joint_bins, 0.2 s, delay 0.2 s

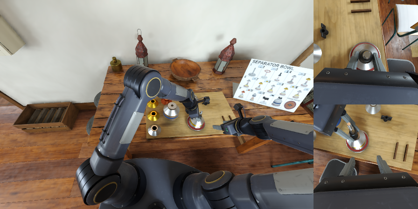R joints 53 8 25 130 19 18 101, 384 -300 162, 45 25 -86, 48 -88 0, 60. L joints -37 64 -4 82 27 29 103, 462 -207 99, 1 -53 -85, -100 -1 -1, 38. Torso joints 514. Base. Camera 46 7 754, 59 7 -81, 12 -99 0

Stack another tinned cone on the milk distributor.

128 128 128 128 128 128 128 140 128 128 128 128 128 128 128 137 128 128 128 128
